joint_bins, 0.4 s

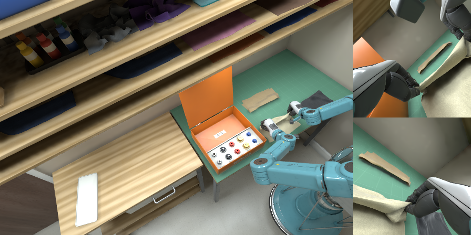R joints 51 16 -88 90 -2 -94 106, 485 -92 50, 21 -11 -97, 87 -44 24, 0, tips 16 36 124, 23 46 124, 4 44 124. L joints 53 35 -99 102 -23 -64 102, 487 108 56, 43 -6 -90, -89 12 -44, 0, tips 15 -34 124, 22 -47 125, 5 -45 124. Torso joints 367. Base. Camera 115 719 1178, 54 -14 -83, -47 -87 -16

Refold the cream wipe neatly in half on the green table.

121 130 125 137 122 121 132 0 128 128 128 128 128 128 128 128 128 121 130 127 134 120 122 130 0 128 128 128 128 128 128 128 128 128 128 128 128 128
